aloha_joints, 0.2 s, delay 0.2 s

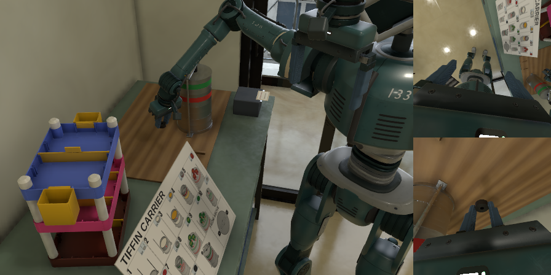R joints 45 104 -86 96 -109 49 95, 231 -674 112, -1 -35 -94, 100 1 -1, 28. L joints 153 10 -111 77 -29 100 -120, 352 16 587, 0 0 -100, 0 -100 0, 110. Torso joints 500. Base. Camera 889 318 916, -53 -60 -60, -74 67 -1
[2.664, 0.177, -1.944, 1.347, -0.515, 1.744, -2.090, 1.00, 0.783, 1.823, -1.494, 1.667, -1.894, 0.861, 1.666, 0.25, 0.500, 0.000, 0.000, 0.000]

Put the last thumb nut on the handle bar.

[2.664, 0.178, -1.943, 1.348, -0.515, 1.743, -2.090, 1.00, 0.816, 1.954, -1.456, 1.771, -1.821, 0.809, 1.289, 0.18, 0.500, 0.000, 0.000, 0.000]
